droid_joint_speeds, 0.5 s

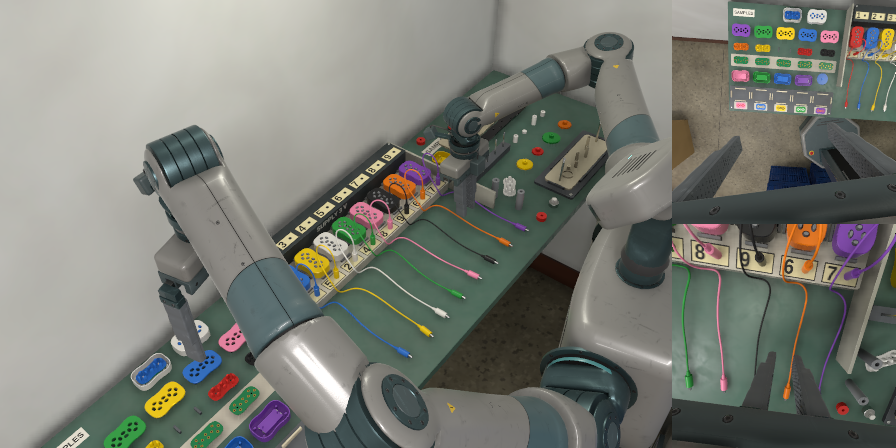R joints 109 70 -115 123 -85 83 -116, 455 -390 82, -8 0 -100, -21 -98 2, 24. L joints 154 41 -127 78 -49 110 -152, 523 378 522, 0 0 -100, 0 -100 0, 128. Torso joints 616. Base. Camera 68 801 1264, 38 -60 -70, -88 -48 -7

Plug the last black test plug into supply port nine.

[-0.21, -0.31, -0.06, -0.30, 0.54, 0.08, -0.16, 0.81, 0.00, 0.00, 0.00, 0.00, 0.00, 0.00, 0.00, 0.00, 0.000, 0.000, 0.000, 0.000]
